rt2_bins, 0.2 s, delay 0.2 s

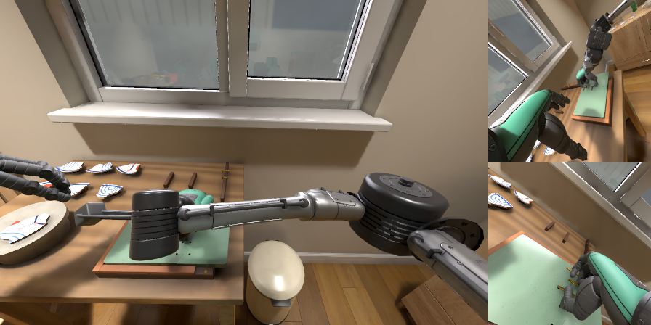R 492 85 40, 13 4 -99, 99 -12 12, 8, tips 17 31 106, 17 65 108, 6 43 74, -10 41 65, -21 40 59. L 433 310 167, 13 -22 -97, -52 82 -26, 93, tips 15 8 124, 21 -101 126, 4 -101 126, -13 -102 122, -28 -102 104. Base. Camera 228 -9 389, 83 -9 -56, -9 -100 3

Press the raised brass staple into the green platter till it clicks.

0 128 128 124 128 128 128 239 128 129 127 128 128 128 128 128 128 128 128 128 128 128 128 128 128 128 128 128 128 8 128 128 128 128 128 128 128 128 128 128 128 128 128 128 128 128 128 128
